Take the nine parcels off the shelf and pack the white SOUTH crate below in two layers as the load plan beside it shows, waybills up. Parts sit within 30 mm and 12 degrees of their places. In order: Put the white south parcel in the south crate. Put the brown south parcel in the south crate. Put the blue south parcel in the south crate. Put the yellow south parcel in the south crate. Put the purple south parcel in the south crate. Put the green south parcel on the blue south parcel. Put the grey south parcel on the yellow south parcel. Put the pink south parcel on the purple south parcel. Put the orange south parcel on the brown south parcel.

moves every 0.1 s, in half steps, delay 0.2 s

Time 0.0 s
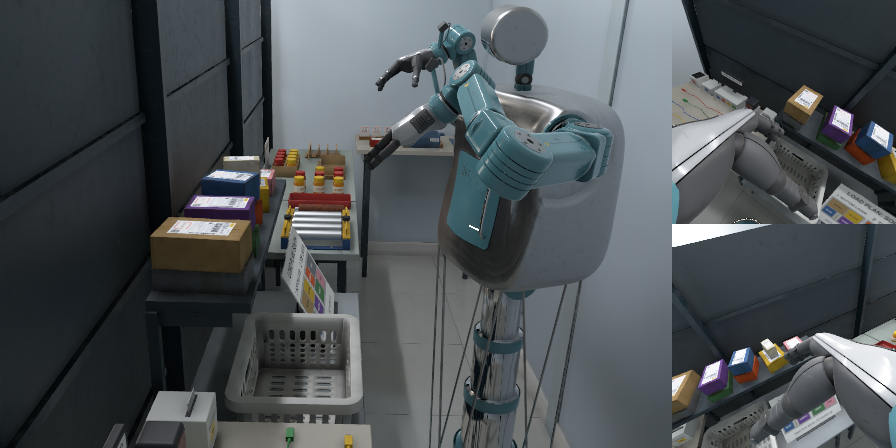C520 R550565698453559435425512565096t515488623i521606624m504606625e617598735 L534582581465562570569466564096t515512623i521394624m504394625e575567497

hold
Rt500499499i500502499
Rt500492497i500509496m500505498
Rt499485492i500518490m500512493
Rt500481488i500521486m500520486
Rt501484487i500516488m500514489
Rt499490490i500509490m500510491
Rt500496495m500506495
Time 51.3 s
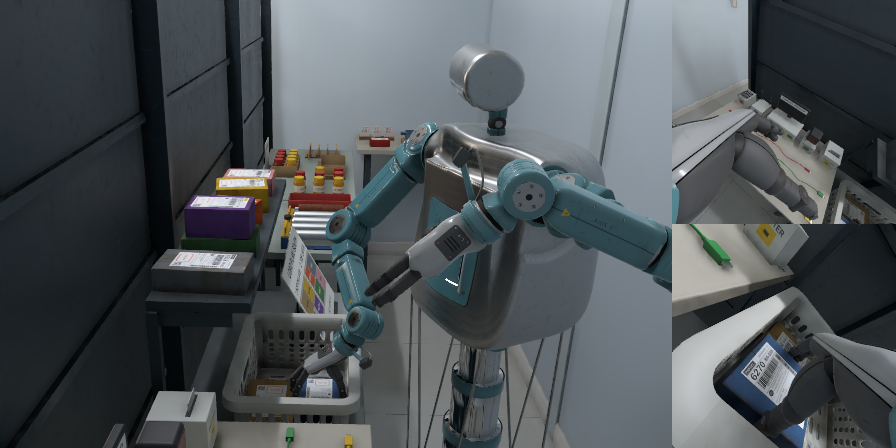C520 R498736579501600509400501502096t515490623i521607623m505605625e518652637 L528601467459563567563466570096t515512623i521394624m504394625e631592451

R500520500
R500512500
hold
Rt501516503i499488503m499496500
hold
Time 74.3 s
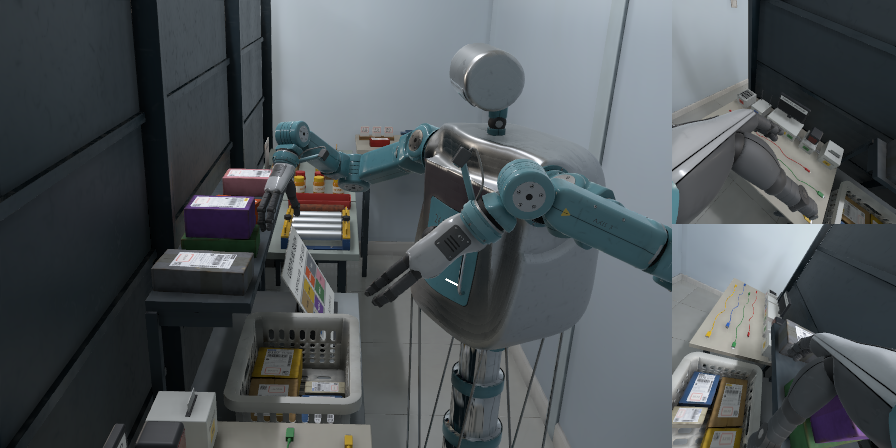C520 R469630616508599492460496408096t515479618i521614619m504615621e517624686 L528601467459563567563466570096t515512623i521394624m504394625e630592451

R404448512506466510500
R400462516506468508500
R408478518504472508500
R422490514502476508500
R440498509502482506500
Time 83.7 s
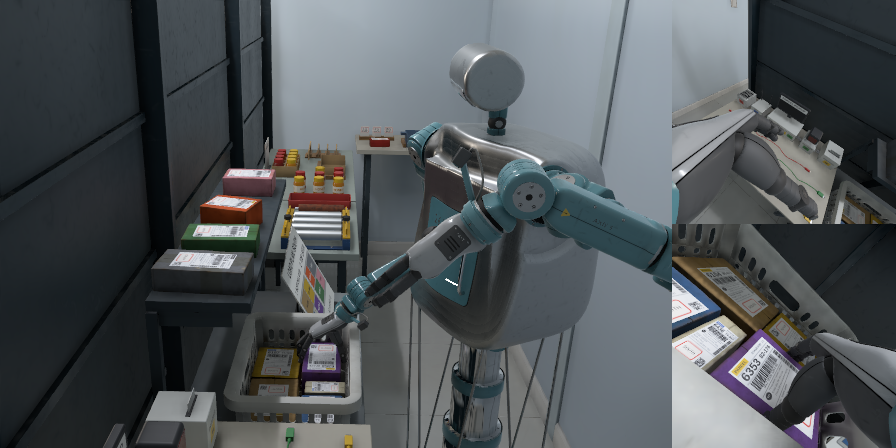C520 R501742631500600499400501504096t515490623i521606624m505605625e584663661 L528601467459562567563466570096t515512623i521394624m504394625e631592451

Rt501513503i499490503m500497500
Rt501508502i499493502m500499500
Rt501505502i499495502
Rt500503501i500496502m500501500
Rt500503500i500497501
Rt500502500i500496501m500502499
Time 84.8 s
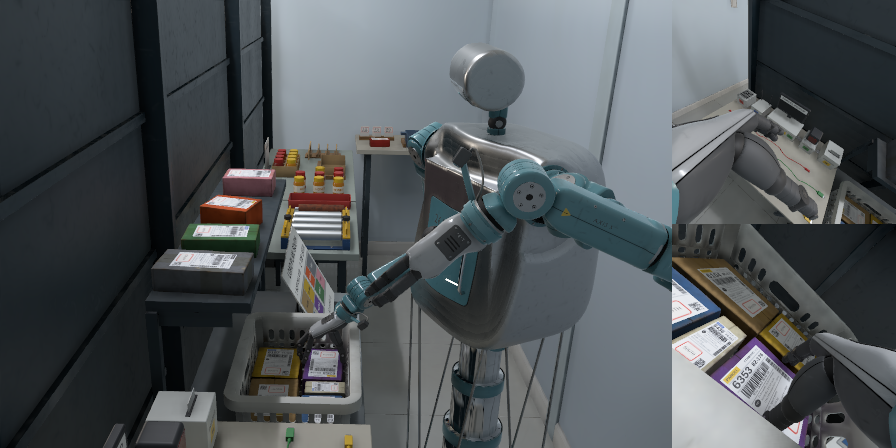C520 R501742631500600499400501504092t515493624i520597627m504602625e584663661 L528601467459563567563466570096t515512623i521394624m504394625e631592451

hold
R498500500t500500499i500505499m500501500
R494498500t500494498i500506498m500505499
Rt500488495i500508496m500509497
Ri500509496m500508497
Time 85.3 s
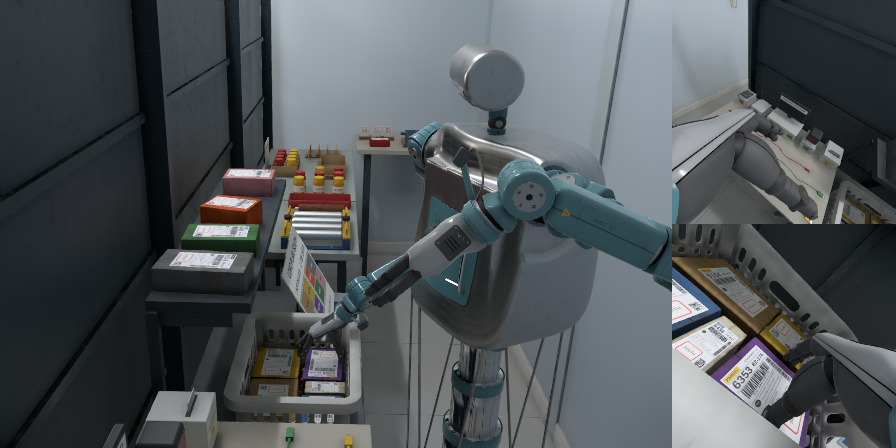C520 R500742631500600499400501504094t515494625i521604625m504603625e584663661 L528601467459563567563466570096t515512623i521394624m504394625e631592451

hold
hold
R490480500
R482458500502498500500t500499500
R474432499502490502500
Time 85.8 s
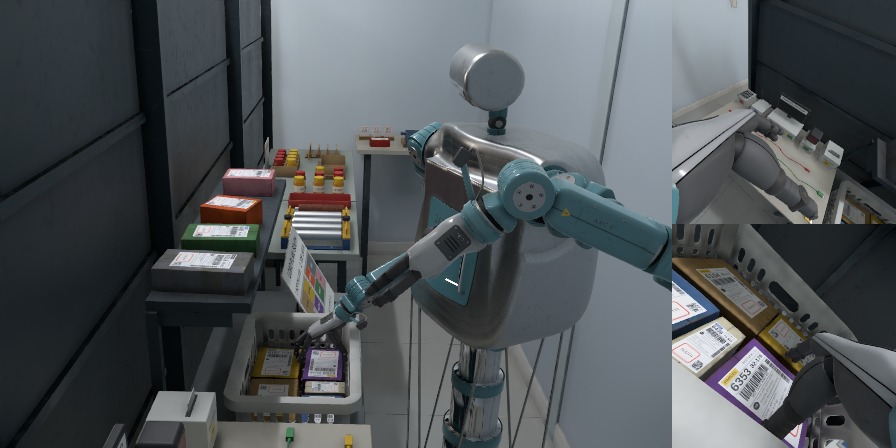C520 R499740631500600499400500504096t515483620i521609623m504612622e583663661 L528601467459562567563466570096t515512623i521394624m504394625e631592451

R472414493502478502500t500498499i500504497m500502499
R472408489502468502500t500494497i500506496m500507496
R472410487502464502500t501493496i500506495
R474410487502462502500t500495497i500506495
R480408484500462502500t499498499i501506496
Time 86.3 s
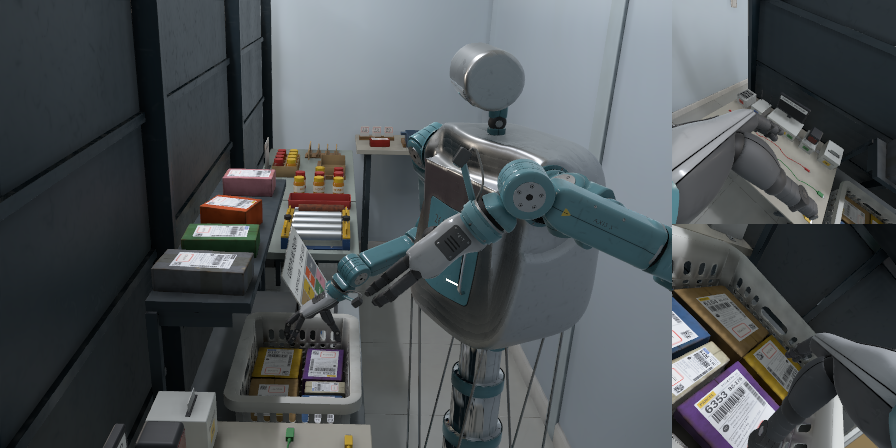C520 R492719629498600501401499483096t515478618i521612621m504617619e575658675 L528601467459562567563466570096t515512623i521394624m504394625e631592451

R486406484500462502500t500500499i501504497
R490404484502462502500e435444564
R494402482502462504500
R498400482500462504500i500501500
R500400482500462502500
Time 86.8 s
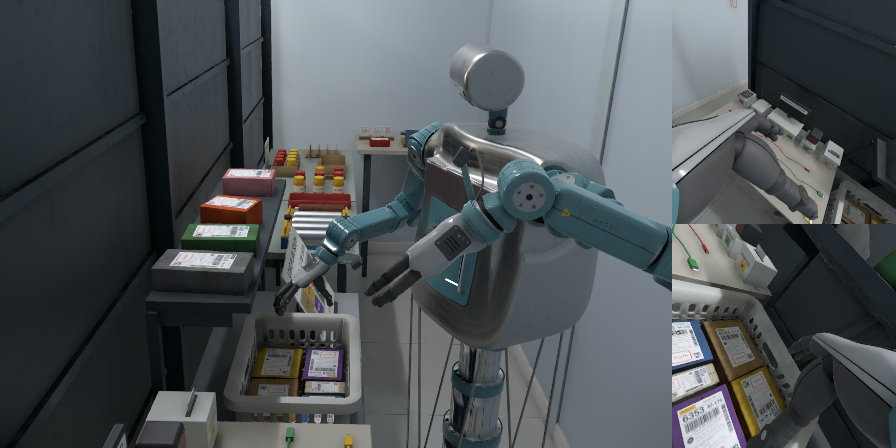C520 R488693625495600502414497450096t516476616i522617617m504619618e559645691 L528601467459562567563466570096t515512623i521394624m504394625e631592451

R498402482502460502500
R492402482502460504500
R486402482502462504500
R476404483504464506500
R464406485504464506500e436438500
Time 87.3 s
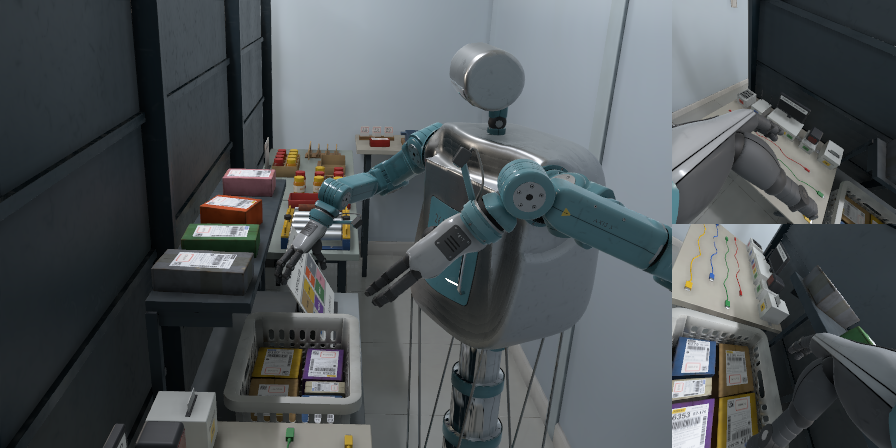C520 R487669621491600502434495425096t516476616i522618617m504619618e542625701 L528601467459562567563466570096t515512623i521394624m504394625e631592451

R446414487504464508500e437470479
R432422490506466508500e437498465
R418432494506466510500e435514454
R406444500506464510500
R396460506506464510500
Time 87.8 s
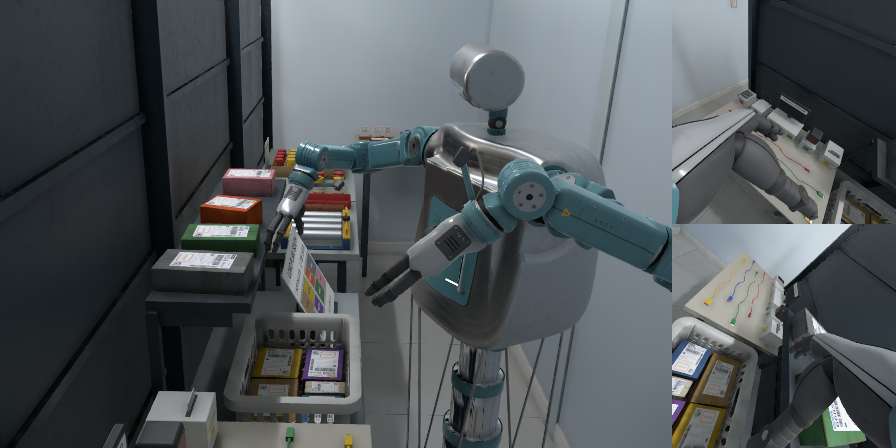C520 R473646617484599503462497407096t516476616i522618617m504619618e525619695 L528601467459563567563466570096t515512623i521394624m504394625e631592451

R394474511506466512500
R402488512506470510500
R416496514506474508500
R436500512504480508500
R456502507504486506500
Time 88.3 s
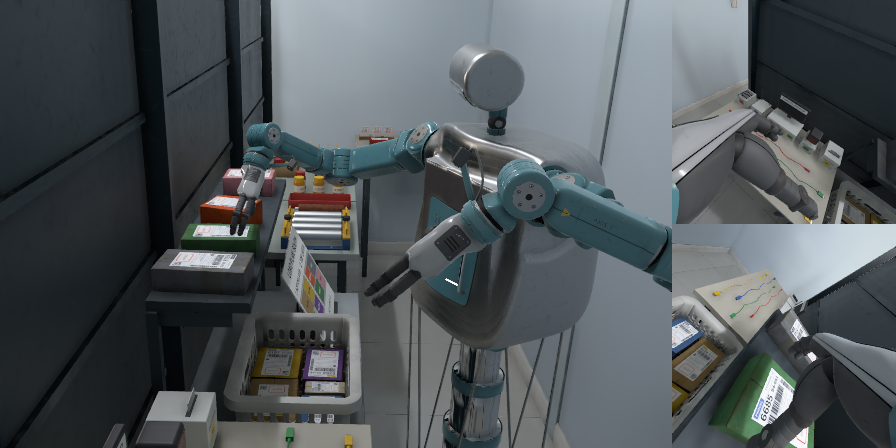C520 R445639620475597502495500400096t516476616i522618617m504619618e509620679 L528601467459563567563466570096t515512623i521394624m504394625e631592451

R478502505502494504500
R492502502
hold
hold
R498512500t499501501i500497501m500497501
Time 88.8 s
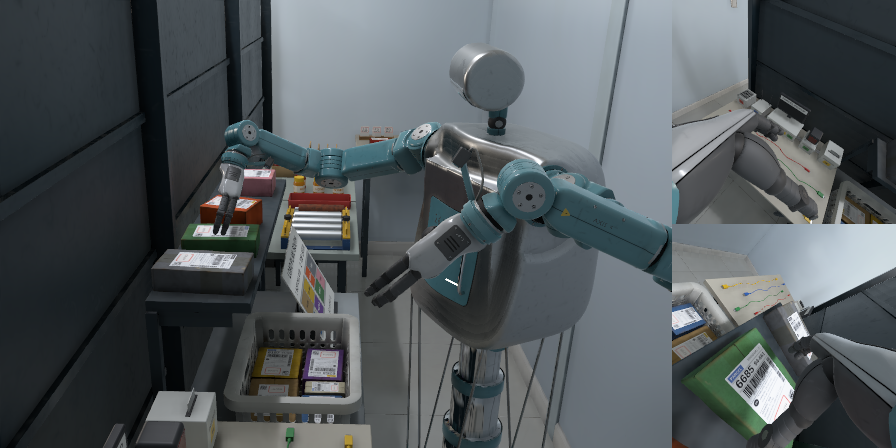C520 R439639621473596501501502400096t516476616i522618617m504619618e506619675 L528601467459563567563466570096t515512623i521394624m504394625e631592451

R496524500t499502502i500498501m500498500
R496534500t500505503i500496502m500497501
R498536500t500502502i500497502m500497502
R498530498t500501500i500499500m500500501
R498520498t500505502i500498501m500499501
